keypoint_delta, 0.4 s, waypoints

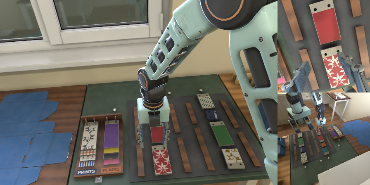R 18 633 519, -1 100 0, 100 1 6, 68. Camera 703, -3 62 78, 100 5 0

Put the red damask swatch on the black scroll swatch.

R524514485500500498500500498
